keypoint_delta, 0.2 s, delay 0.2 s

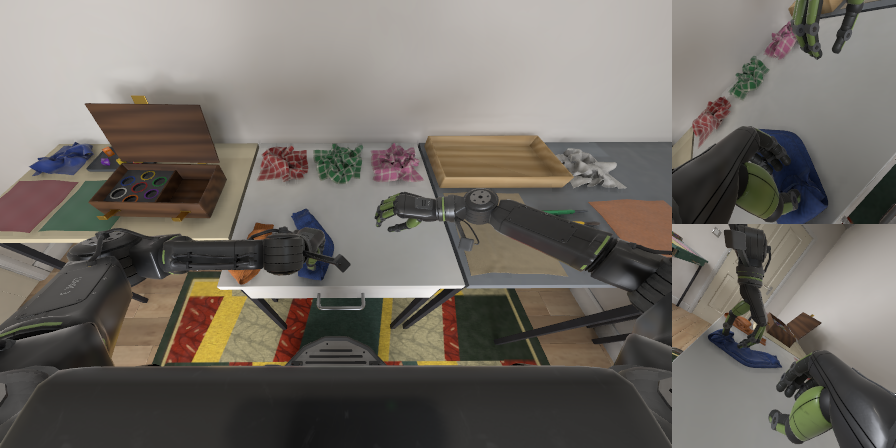R 137 510 350, -48 87 12, -85 -49 21, 24, tips 15 27 124, 21 66 125, 4 67 125, -13 67 122, -27 68 110. L -55 550 269, -1 100 -5, -23 -5 -97, 32, tips 15 -23 125, 21 -70 125, 4 -70 125, -13 -71 122, -28 -73 109. Base. Head 0 55. Camera 1361, 0 82 57, 100 0 0

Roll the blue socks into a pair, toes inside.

R500500500496498501504502499t500500500i500500500m500500500r500500500l500500500 L495504475512508555512483553t500500500i500500500m500499500l500500500 B500500500 E499500
